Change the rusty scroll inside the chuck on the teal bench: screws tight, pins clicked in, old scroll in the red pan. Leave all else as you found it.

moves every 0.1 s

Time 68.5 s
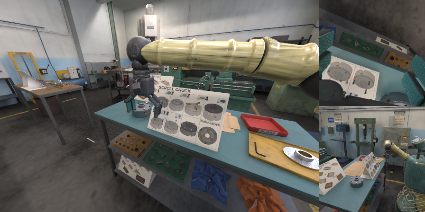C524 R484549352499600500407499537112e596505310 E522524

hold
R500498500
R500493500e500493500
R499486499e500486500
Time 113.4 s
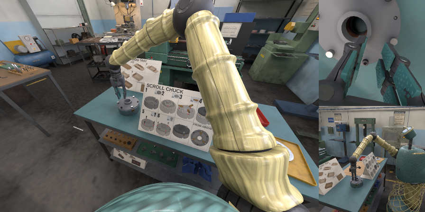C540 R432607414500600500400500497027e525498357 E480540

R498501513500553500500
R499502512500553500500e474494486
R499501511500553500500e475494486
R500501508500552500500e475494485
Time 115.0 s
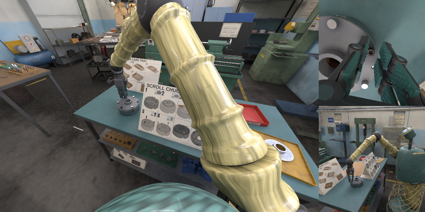C540 R431613423500600500501500600020e500495345 E480540

R500508499
R500502499500497500487
R500500500500485500500
R500500500500470500500e516504512
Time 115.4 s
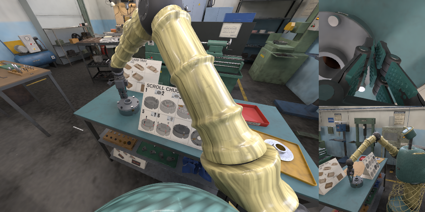C540 R431615423500600500485500599006e501496346 E480540

R500500500500455500500
R500500500500445500500e528509520
R499500500500441501500
R499500500500441501500
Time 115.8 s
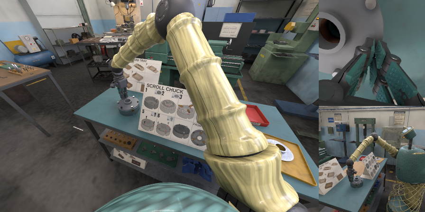C540 R431615423500600500418500558006e511500354 E480540

R499500500500440501500e527515521
R499500500500440500500
R499500500500442500500e525519520
R499500500500442501500
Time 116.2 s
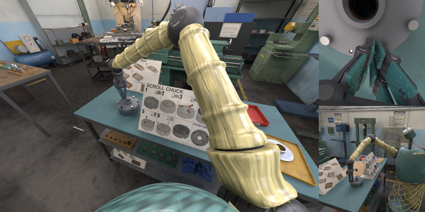C540 R432615423501600501404501473006e522506362 E480540

R499500500499443501500
R499500500499444500500e518519515
R499500500500443500500
R499500500500444501500e516519513
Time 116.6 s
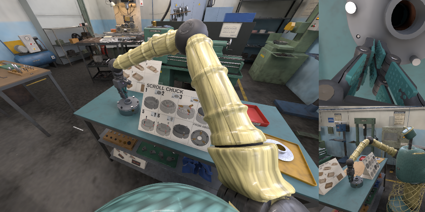C540 R432615423501600501456501410006e529514368 E480540

R499500500500444501500
R499500500500445500500e513519512
R498500500500445500500
R498500500500445501500
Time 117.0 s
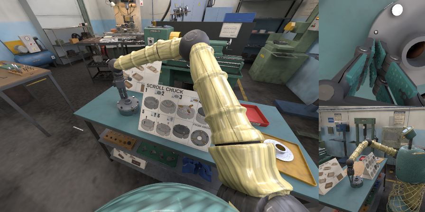C540 R432615423501600501527500404006e535521373 E480540

R498500500500446501500e510518509
R499500500500446500500
R499500500500446500500e508516507
R498500500500446501500
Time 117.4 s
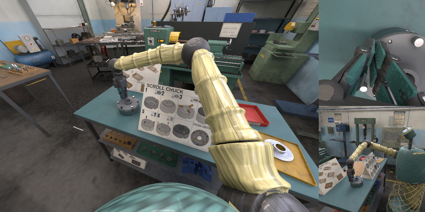C540 R432615423501600501593500462006e538528376 E480540

R498500500500446501500e507516507
R498500500500447500500
R498500500500447500500e505514505
R498500500500453501500
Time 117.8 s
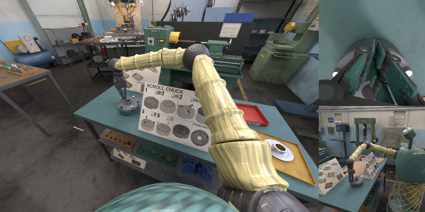C540 R432615423501600500592499539006e541534379 E480540

R499501500500459501513
R499501500500481501500e502505502
R498501500500512500500
R498501500500535500500e497495498
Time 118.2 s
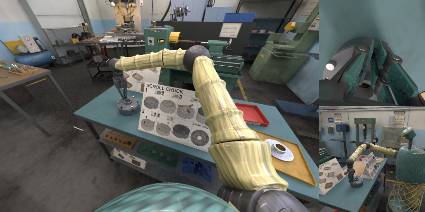C540 R431615423500600500588500548017e541536379 E480540

R498500500500547500500
R500500499500552500500
R501499499500553500500
R500500499500554501500
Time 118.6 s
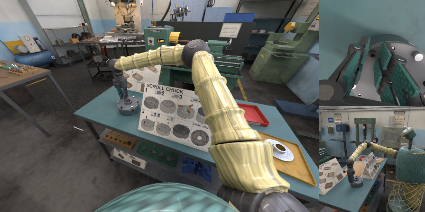C540 R431615423500600500599500484019e539530377 E480540

R499499500500554500500
R500499500500555500500e491483492
R500499499500554500500
R500500499500554500500
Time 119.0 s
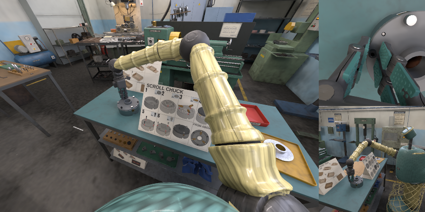C540 R431615423500600500547500412019e535522373 E480540

R500499500500554500500e490485491
R500499500500554500500
R501500500500555500500
R500499500500556500500e486483489
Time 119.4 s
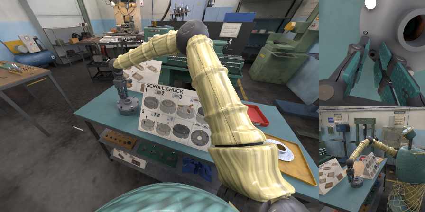C540 R431615423500600501478501402019e530514368 E480540

R499499499500556500500
R500500500500557500500
R500500499500558500500e482483486
R500499500500559500500
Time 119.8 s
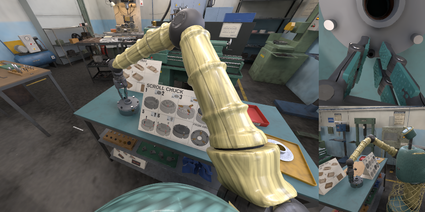C540 R431615423500600501407500463019e523507363 E480540

R501499500500559500500
R500499500500559500500e477485482
R499499499500560500500
R500500500500559500500
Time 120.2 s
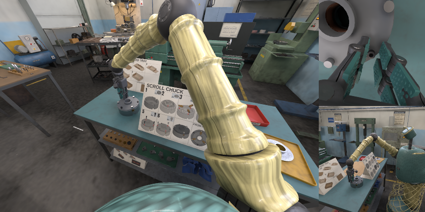C540 R431615423500600500412500548019e513500355 E480540

R501500500500559500500e474488480
R500499500500560500500
R500499500500556500500
R500499500500547500500e478495483
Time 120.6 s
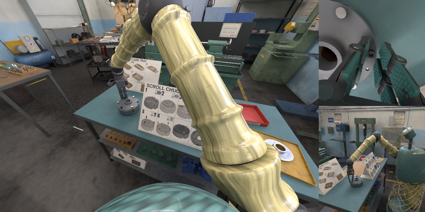C540 R431615423500600500479500598019e501496346 E480540

R500500500500533500500
R501500500500516500500
hold
hold
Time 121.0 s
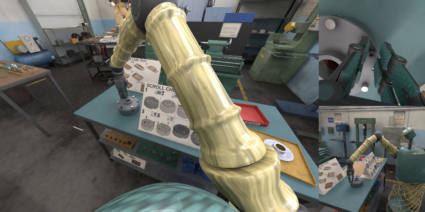C540 R431615423500600500501500600019e497495343 E480540

hold
R500500500500485500488
R500500500500469500500
R500500500500455500500e523505518
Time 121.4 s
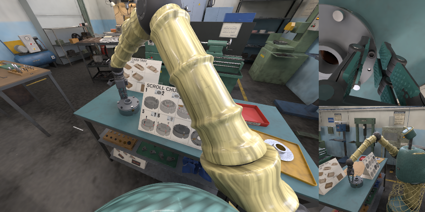C540 R431615423500600500470500595019e500496345 E480540

R500500500500445500500
R500500500500441500500e529510522
R499500500500441500500
R499499500500440500500e528514521
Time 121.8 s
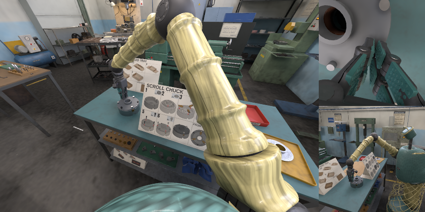C540 R431615423501600501407500537006e512500354 E480540

R499500500500441500500
R499500500500441501500
R499500500499441501500e525519519
R499500500499442500500
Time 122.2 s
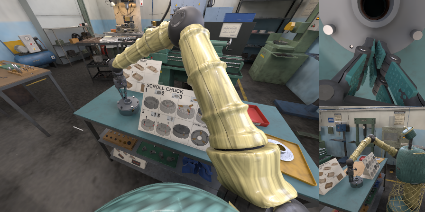C540 R431614423500600500412500452006e522506362 E480540

R499500500500444500500e520519517
R499500500500443501500
R499500500500443501500
R499500500500444501500e515519513
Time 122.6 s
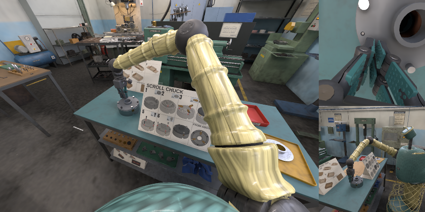C540 R431615423500600501478501402005e529514368 E480540

R498500500500445500500
R499500500500446500500e512519511
R499500500500446501500
R499500500500445501500
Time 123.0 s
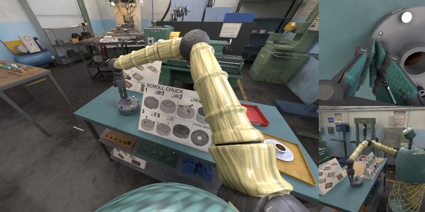C540 R432615423500600500556500417005e535521373 E480540

R499500500500446500500e509517509
R498500500500446500500
R498500500500446501500e508517508
R498500500500446501500
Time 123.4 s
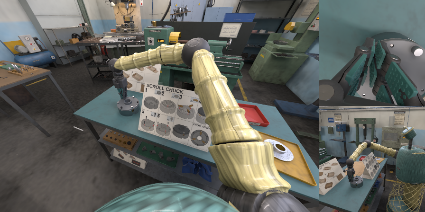C540 R431615423500600501597500474006e539528376 E480540

R499500500500447500500e506515506
R498500500500448500500
R498501500500453500500e504514505
R498501500500460501513
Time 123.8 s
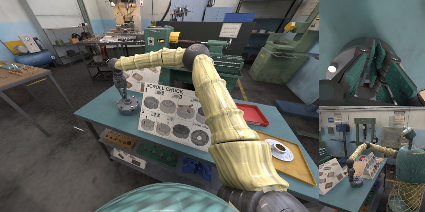C540 R431615423501600500584499554005e541534379 E480540

R499501500500484501500
R499501500500514501500
R499500499500536500500e497492497
R499499499500547500500e493484494
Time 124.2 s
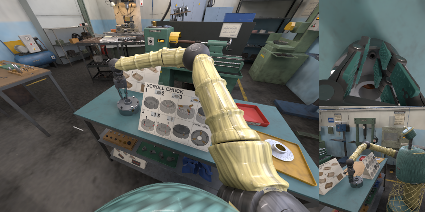C540 R431615423500600501595500531019e541533378 E480540

R500499499500552500500
R500499499499554500500
R500499499499553500500e492485493
R500500500500554500500
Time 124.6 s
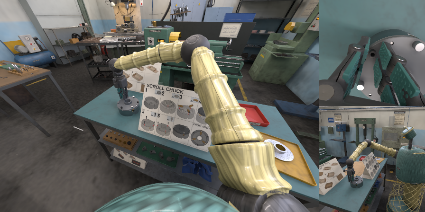C540 R431615423500600500588500453019e537525375 E480540

R500500500500555500500e491484492
R499499499500554500500
R500499500500554500500e490484491
R500500500500555500500
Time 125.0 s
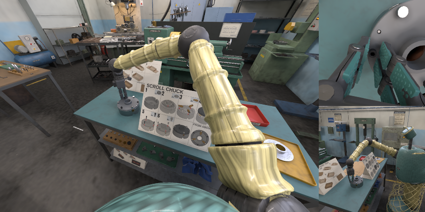C540 R431615423500600500527500404019e533518371 E480540

R500500500500557500500e487483489
R500499500500557500500
R500499499500556500500e485483487
R500499500500557500500
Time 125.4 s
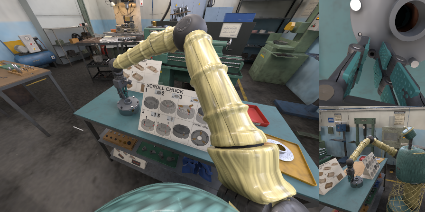C540 R431615423500600501454500411019e527511366 E480540

R500500499499557500500
R500499500500558500500e480484485
R500499500500558499500
R501499500500559500500
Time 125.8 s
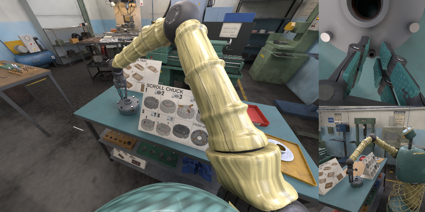C540 R431615423500600500401500488019e518503359 E480540

R500499500500559500500e476485481
R500500499500560500500
R500500500500560500500e473489480
R500500500500559500500
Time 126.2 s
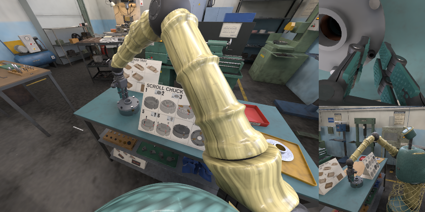C540 R431615423500600500421500561019e507498350 E480540

R500499500500560500500
R500499500500554500500e473494481
R500499500500545499500
R501500500500522500488
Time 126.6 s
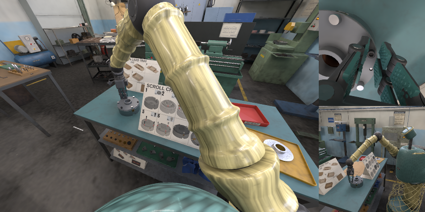C540 R431615423500600500493500600019e496495342 E480540

R500500500500491500500
R500500500500465500500e519503514
R500500500500449500500
R500500500500442500500
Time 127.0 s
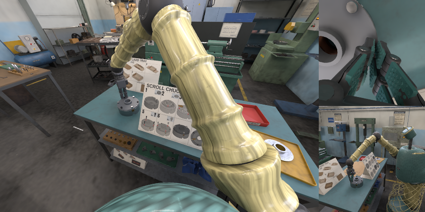C540 R431615423500600500442500581006e501496346 E480540

R500500500500440500500e532510523
R499500500500440501500
R499500500499440501500
R499500500500441500500e527515521
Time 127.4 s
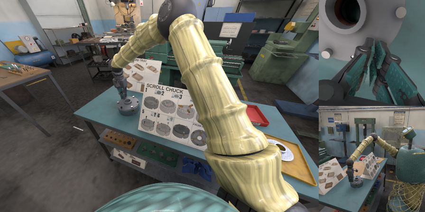C540 R431614423501600500400501505005e513500355 E480540

R499500500500440500500
R499500500499441501500
R499500500499442501500e524519519
R499500500500443501500
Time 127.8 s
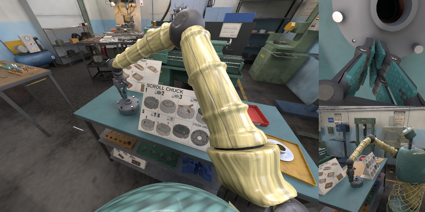C540 R431614423501600500432501427005e523507363 E480540

R499500500500443501500
R499500500500443500500e518519515
R499500500500443500500
R499500500500443501500
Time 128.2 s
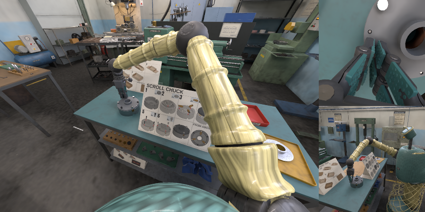C540 R432615423501600501500501400005e531515369 E480540

R499500500500445501500e514518511
R498500500500445500500
R499500500500446500500e511519510
R498500500500446501500
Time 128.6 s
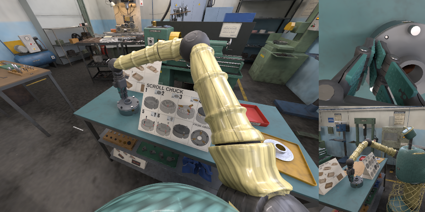C540 R432614423501600501573500432005e535522373 E480540

R499500500500446501500
R499500500500446500500e508517508
R498500500500446500500
R498500500500446501500e507516507
